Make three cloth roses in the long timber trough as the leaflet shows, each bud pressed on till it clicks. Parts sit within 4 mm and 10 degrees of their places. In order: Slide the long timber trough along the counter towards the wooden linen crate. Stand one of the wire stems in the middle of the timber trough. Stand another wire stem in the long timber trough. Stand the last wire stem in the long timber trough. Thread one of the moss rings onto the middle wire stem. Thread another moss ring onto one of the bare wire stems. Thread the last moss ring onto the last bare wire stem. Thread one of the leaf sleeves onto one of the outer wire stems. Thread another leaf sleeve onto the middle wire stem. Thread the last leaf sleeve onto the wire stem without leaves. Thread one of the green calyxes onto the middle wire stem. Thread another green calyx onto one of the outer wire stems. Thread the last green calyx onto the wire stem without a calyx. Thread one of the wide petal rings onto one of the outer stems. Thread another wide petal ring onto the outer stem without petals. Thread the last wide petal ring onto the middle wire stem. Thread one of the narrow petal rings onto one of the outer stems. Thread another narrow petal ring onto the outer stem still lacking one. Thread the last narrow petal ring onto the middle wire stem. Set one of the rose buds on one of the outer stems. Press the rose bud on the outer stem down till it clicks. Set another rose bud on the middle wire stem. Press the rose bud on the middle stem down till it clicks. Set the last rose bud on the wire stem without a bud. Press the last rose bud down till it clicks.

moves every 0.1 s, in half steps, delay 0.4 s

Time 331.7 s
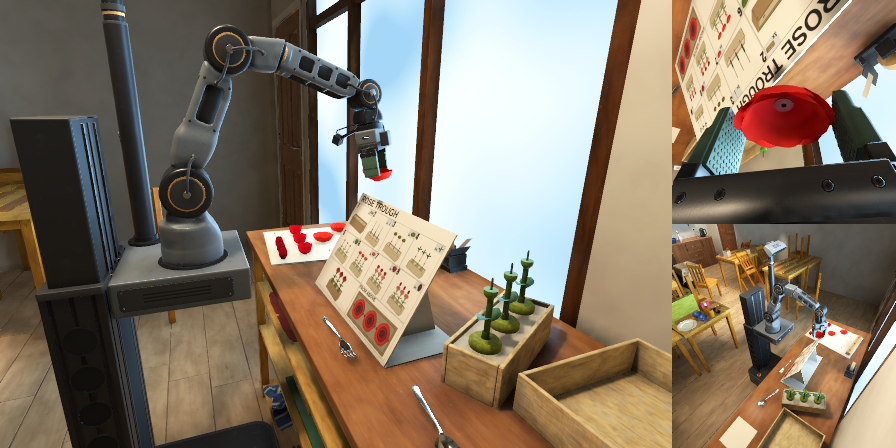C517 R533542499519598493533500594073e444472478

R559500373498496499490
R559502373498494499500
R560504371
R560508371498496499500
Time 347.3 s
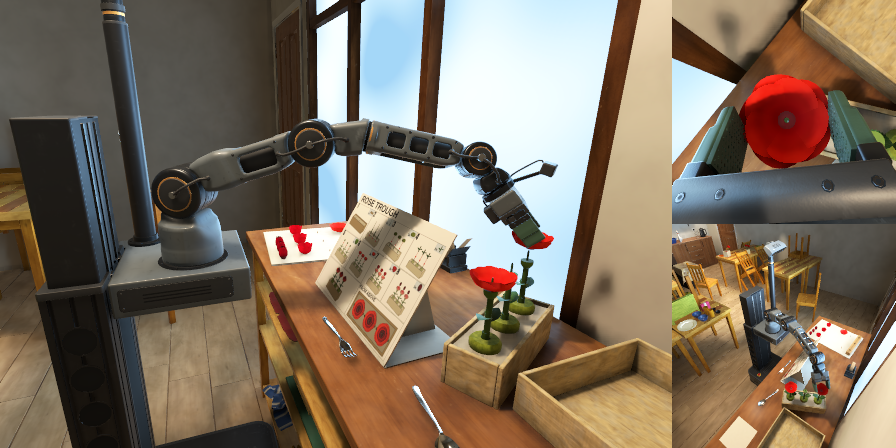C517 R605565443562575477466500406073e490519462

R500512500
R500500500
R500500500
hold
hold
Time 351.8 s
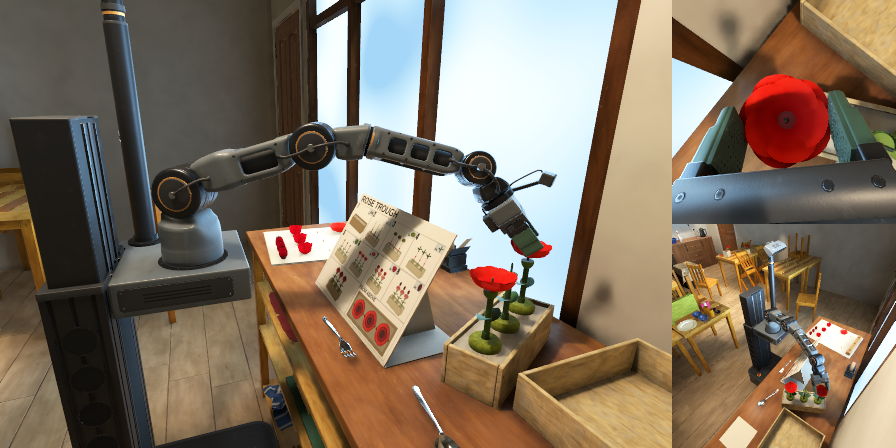C517 R605570443561576478466500406073e491520462

R500500500
hold
hold
hold
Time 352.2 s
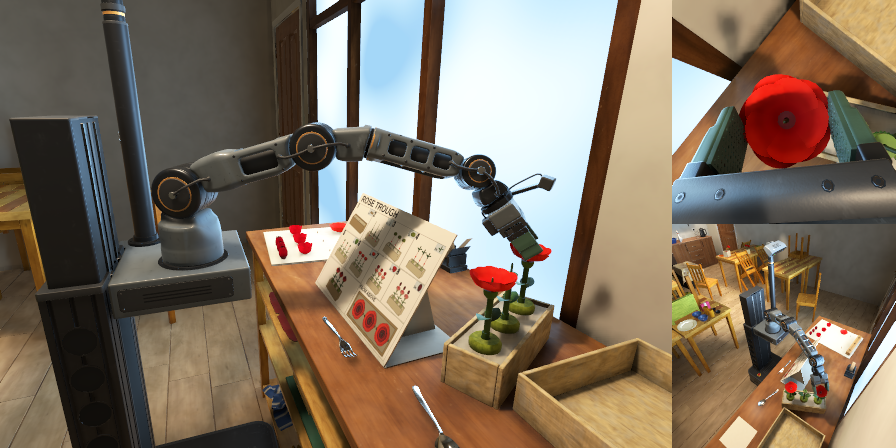C517 R605572443561576478466500406073e491520462

hold
R499476502
R495454506500504500504
R477448529501524503500
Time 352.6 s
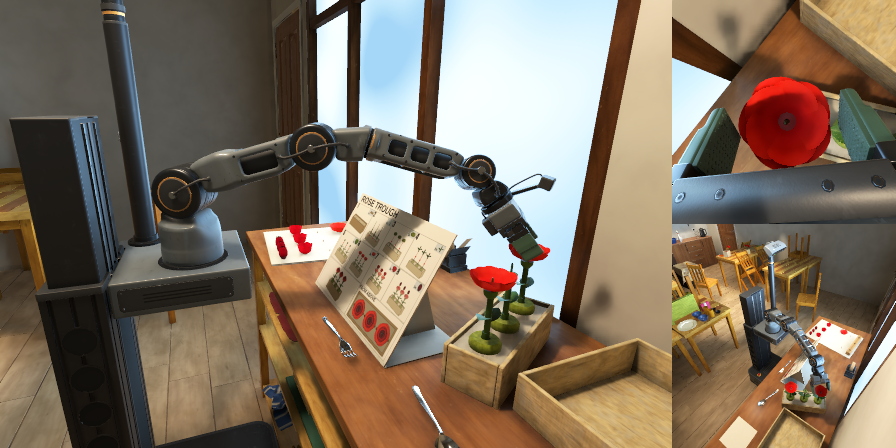C517 R605572443561576478466500406090e491521462

R453466555504546506500
R434480583504566509500
R421492597506578510500
R415498603508584511500
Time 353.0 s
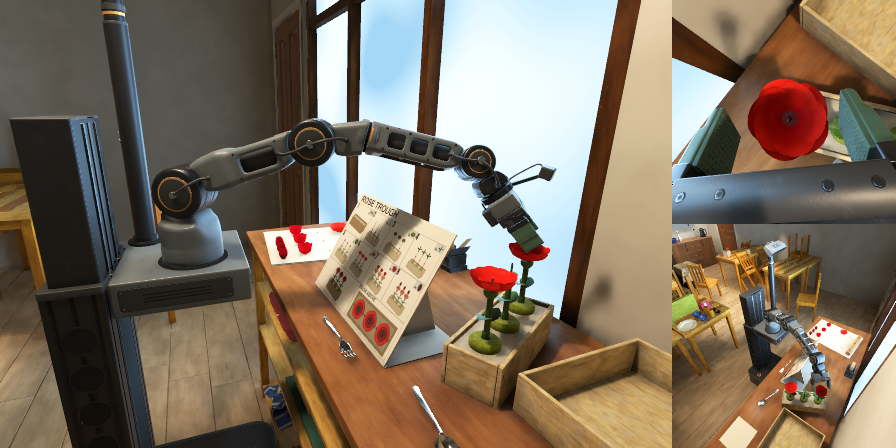C517 R603565445559576474460500408090e489516464

R412502606511586510500
R411504608512586508500
R412502610511586505500
R414502611512586504500
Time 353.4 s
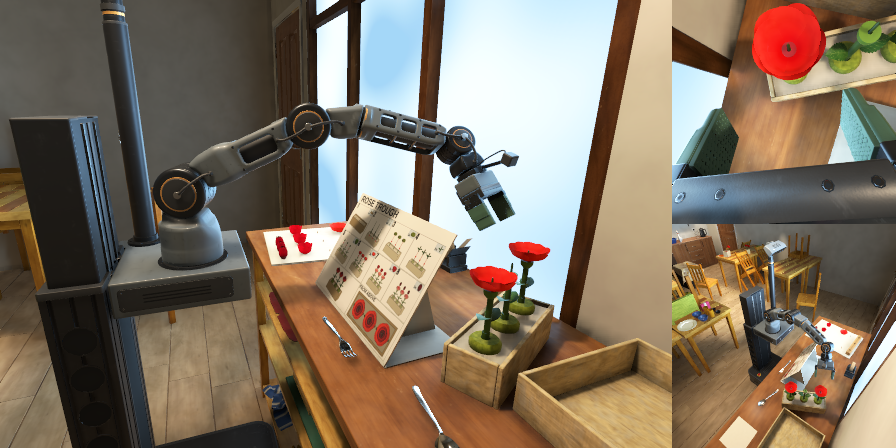C517 R588562464535581453420501440094e487511477

R413502613513586502500
R414504614513586500500
R414504614513586497500
R415504616513588497500
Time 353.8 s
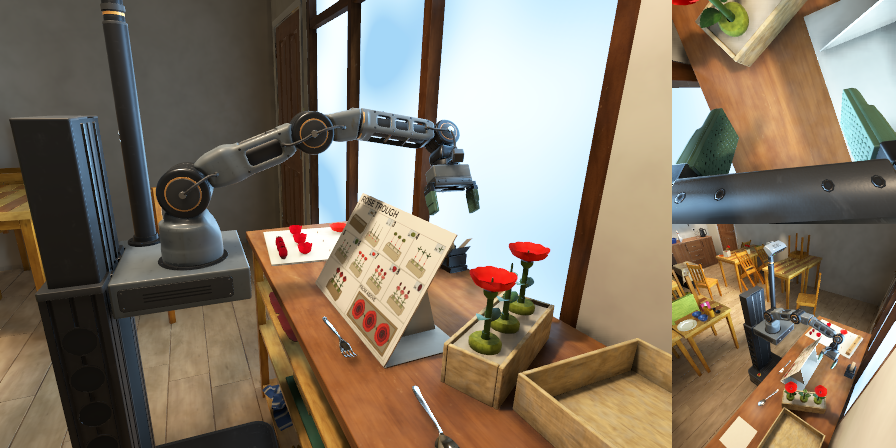C517 R570562487502586449400501497094e487517489

R416504619511588496500
R422510622506586496500
R425518624504586497500
R433526625502586501500
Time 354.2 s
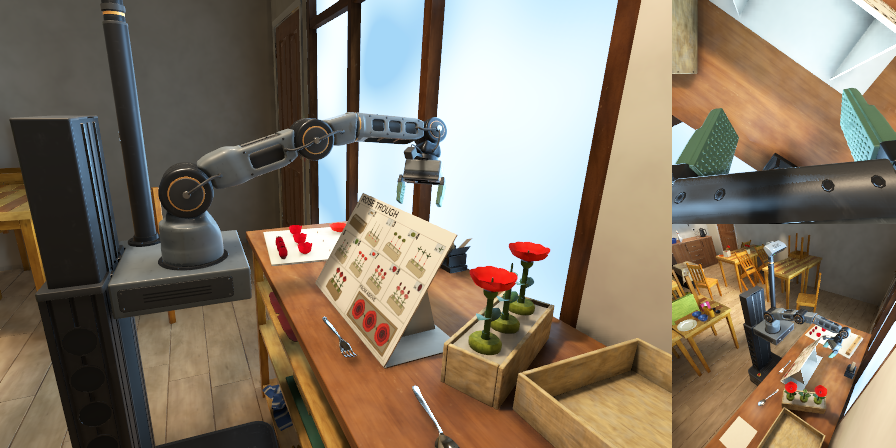C517 R553563510477591464417501555094e485518496

R437532627503588504500
R445540629501586507500
R449546629501584512500
R455552632503584513500
